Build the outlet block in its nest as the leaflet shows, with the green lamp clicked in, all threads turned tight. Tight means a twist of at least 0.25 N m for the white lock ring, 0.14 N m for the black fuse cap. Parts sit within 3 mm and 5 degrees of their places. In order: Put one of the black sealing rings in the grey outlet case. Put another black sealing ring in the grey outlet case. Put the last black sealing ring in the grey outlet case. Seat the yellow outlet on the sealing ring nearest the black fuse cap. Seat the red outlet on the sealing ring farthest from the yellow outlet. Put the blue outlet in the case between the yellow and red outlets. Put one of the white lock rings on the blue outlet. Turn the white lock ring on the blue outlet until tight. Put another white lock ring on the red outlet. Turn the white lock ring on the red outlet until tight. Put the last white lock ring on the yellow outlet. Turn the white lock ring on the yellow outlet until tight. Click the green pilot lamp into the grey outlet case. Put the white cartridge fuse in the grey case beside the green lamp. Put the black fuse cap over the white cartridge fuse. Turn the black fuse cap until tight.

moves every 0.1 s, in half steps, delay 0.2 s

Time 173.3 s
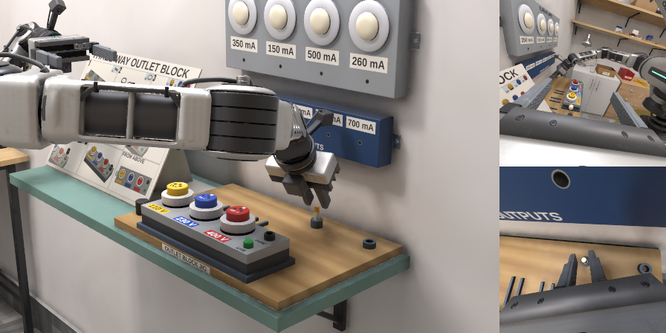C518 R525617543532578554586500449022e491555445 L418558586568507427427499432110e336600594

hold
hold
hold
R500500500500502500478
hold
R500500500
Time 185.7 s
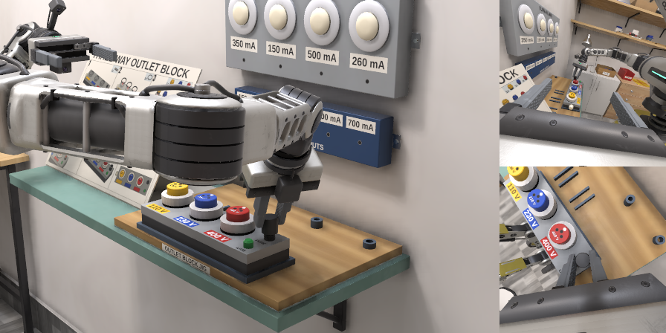C518 R501610504485589543594500533024e481551415 L418558586568507427427499432110e336600594

R500508500
hold
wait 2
R502502501500522500500
R502502501500548500500
R504502502500564500500
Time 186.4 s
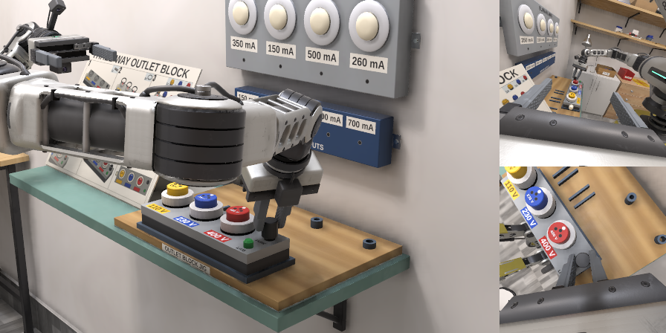C518 R501611504486589543595500531024e481551414 L418558586568507427427499432110e336600594

R504502500500572500500
R503502499500576500500
R503502499500578500500
R503502499500578500500e509496512
R503502499500578500500
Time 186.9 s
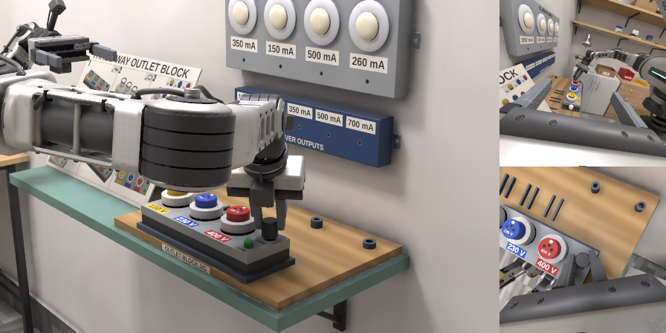C518 R502611504514589543595500469024e479551411 L418558586568507427427499432110e336600594

R503502499500578500500
R502502496501578498500e527498547
R502502496501578498500
R502502496500578500500
R502502496500578500500
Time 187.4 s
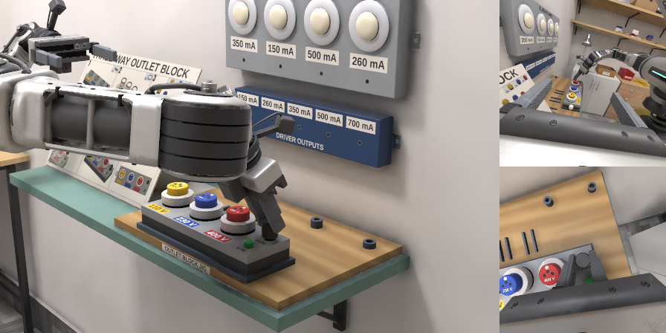C518 R503611503540589523550500413024e485551421 L418558586568507427427499432110e336600594

R499502497500578500500e524498568
R499500497500578500500
R499500497500576500500
R499500497500568500500
R498500499500556500500
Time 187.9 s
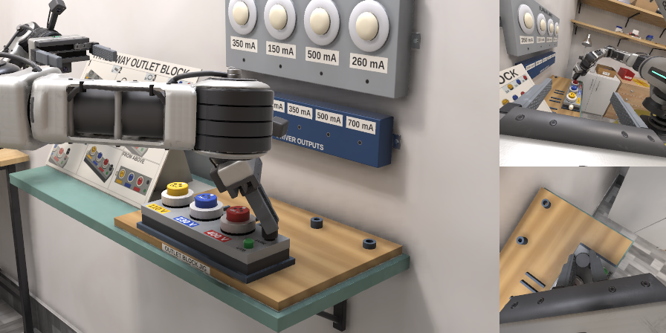C518 R503611502545589494487500401024e489551435 L418558586568507427427499432110e336600594

R498500499500532500500
hold
hold
R500500500498500499513
hold
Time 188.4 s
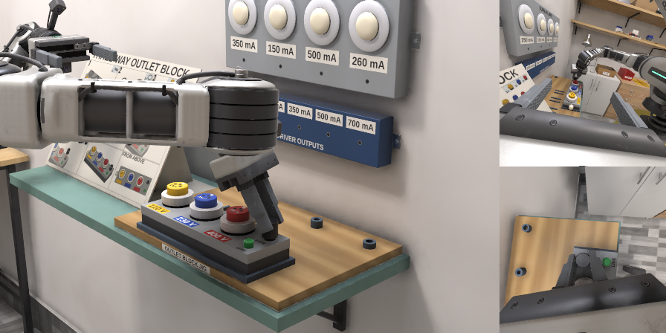C518 R503611502539589477449500414024e491553444 L418558586568507427427499432110e336600594

R500500500500500500500
hold
R500500500502496501500
R499500502503470504500
R501500503502440508500
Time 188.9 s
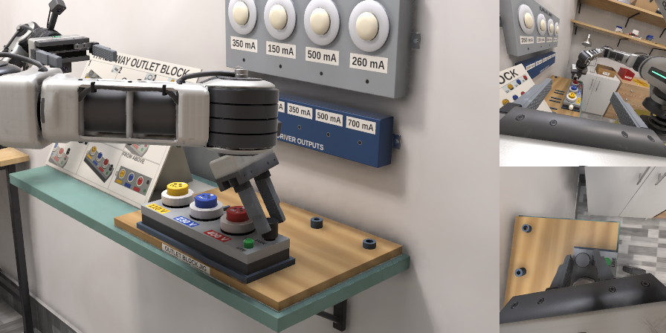C518 R503611502539589477449500414037e491553444 L418558586568507427427499432110e336600594

R501500503502416513500
R500500504501404514500e482490424
R498500504499398513500
R498500504497396514500
R496500503492396514500
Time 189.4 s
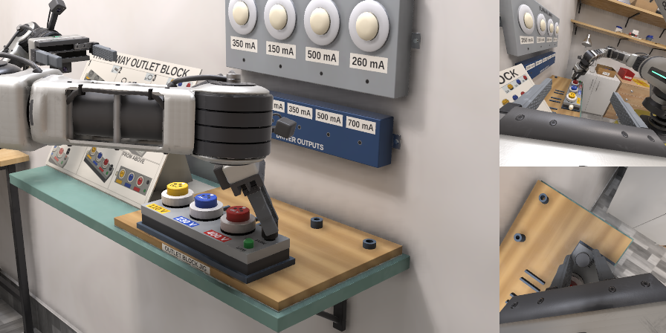C518 R503611503537593505514499401037e487551427 L418558586568507427427499432110e336600594

R497500501492396511500
R496500498488396509500e496494486
R496500498487396507500
R498500499486396504500
R499502497485394503500
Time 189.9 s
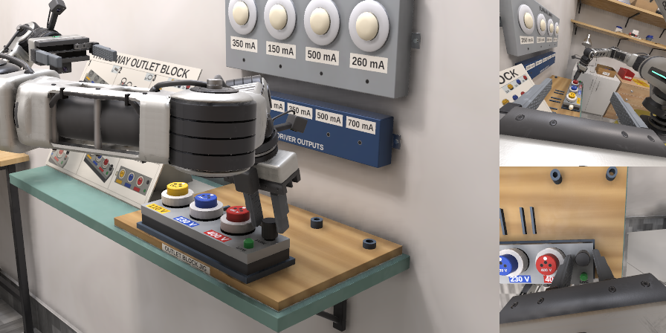C518 R502611503511597521590499456037e485550421 L418558586568507427427499432110e336600593

R498500499487394499500e513492530 Le499500502
R498500499486396497500
R500500500488396493500
R500502500489396492500
R500502500490396490500
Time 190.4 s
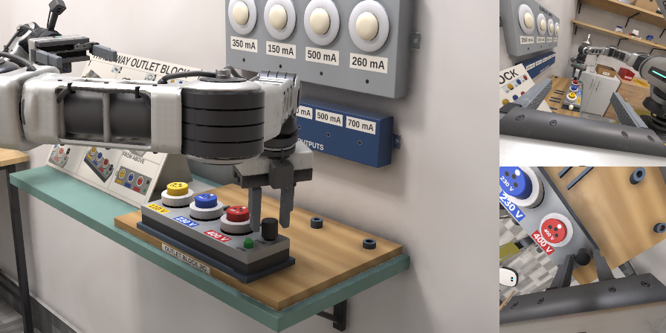C518 R502611503495599510587500549037e488549428 L418558586568507427427499432110e335600594

R500502500492396489500
R500502500496396491500e501492510
R501502498498396495500
R502500501498396499500
R502500501500396500500
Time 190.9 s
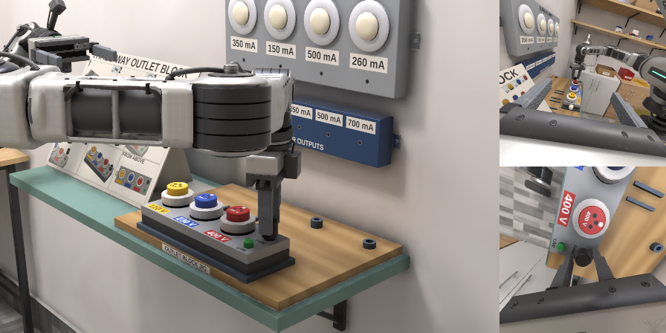C518 R502612503500600500508500600037e489549432 L418559586568507427427499432110e336601594

R500502500500396500500
R498502499499400502500
R500502500499410502500e501496503
R500500500500426500500
R500500500500456500500
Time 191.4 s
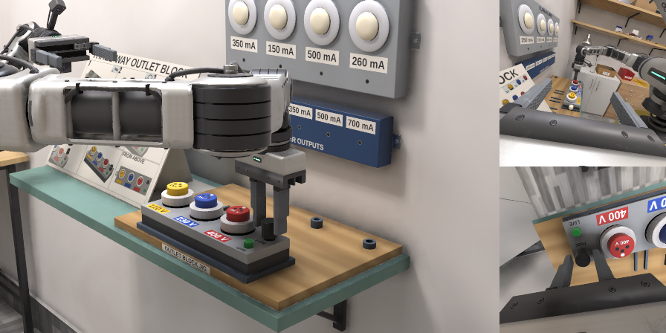C518 R502612503500600500429501571037e489549432 L418558586568507427427499432110e336601594

hold
R500500500500498500500
hold
R500500500500500500479
hold
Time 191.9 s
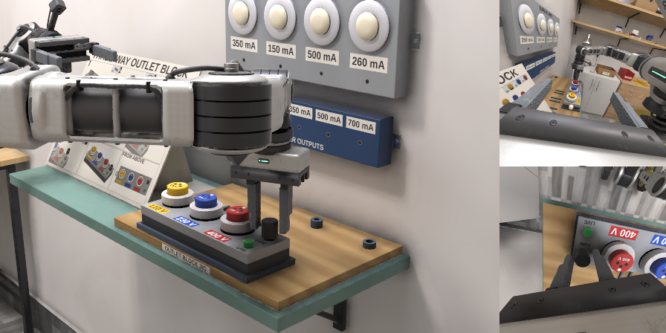C518 R502612503500600499409500541037e489549432 L418558586568507427427499432110e336600594

hold
hold
R500500500500506500500
R500500500500534500500
R500500500500564500500
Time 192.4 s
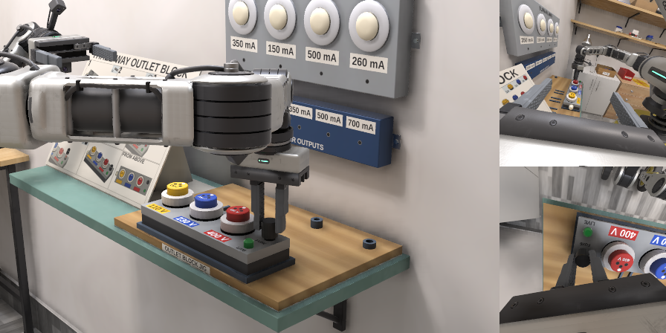C518 R502612503500600499409500542025e489549432 L418558586568507427427499432110e336600594

R500500500501590498500
R500500500501604498500
R500500500500610500500e500494500 Le500502500
R500500500500612500500
R500500500501612498500
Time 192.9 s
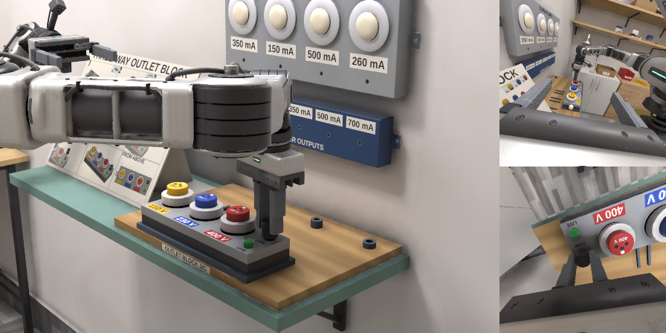C518 R502612503500600500460500592025e489549432 L418558586568507427427499432110e336600594

R500500500501612498500
R500500500500612500500
R500500500500612500500e499496497
R500500500500612500500
R500500500500614500500
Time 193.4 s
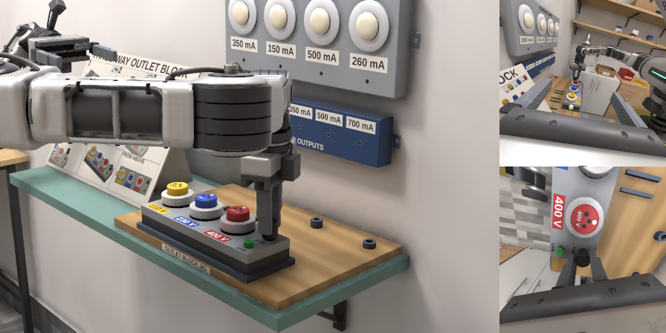C518 R502612503500600500551500586025e489549432 L418558587568507427427499432110e336600594

R500500500501614498500
R500500500501612498500
R500500500500612500500e500494500 Le500502500
R500500500500612500500
R500500500499612497500
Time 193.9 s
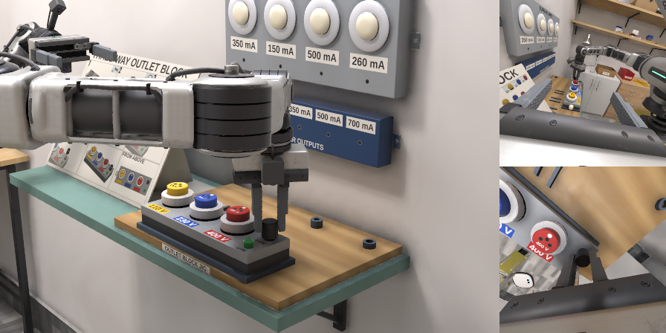C518 R502612503500600500600500499025e489550432 L418558586568507427427499432110e336600594

R500500500499612497500
R500500500500612500500
R500500500500612500500e499496497
R500500500501612498500
R500500500501612498500
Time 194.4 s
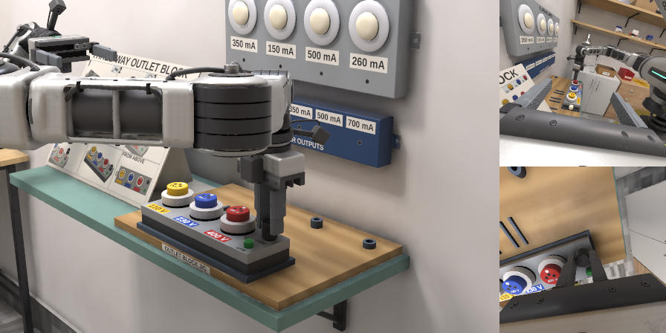C518 R502612503500600500549500413025e489549432 L418558586568507427427499432110e336600594

R500500500500612500500
R500500500500612500500
R500500500500612500500e499494502
R500500500500610500500
R500500500500600500500
